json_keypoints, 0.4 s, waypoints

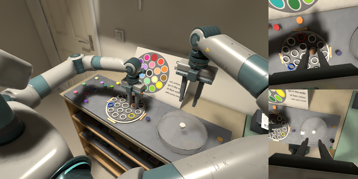R 560 -270 247, 0 0 -100, 0 -100 0, 44. L 578 28 51, 0 0 -100, 0 -100 0, 35. Base. Camera 54 -364 664, 64 47 -61, 58 -81 -1
{"right": {"points": [559.9, -269.8, 367.4, 559.8, -238.2, 247.3, 559.8, -302.2, 247.5]}, "left": {"points": [578.2, 27.7, 171.2, 578.1, 0.4, 51.1, 578.0, 55.1, 51.2]}, "base": [0.0, 0.0, 0.000]}

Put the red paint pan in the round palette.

{"right": {"points": [560.0, -269.7, 367.4, 559.9, -238.3, 247.3, 559.8, -302.3, 247.6]}, "left": {"points": [582.9, 32.2, 193.0, 583.1, 5.1, 73.0, 582.0, 59.8, 73.1]}, "base": [-0.1, 0.1, 0.000]}
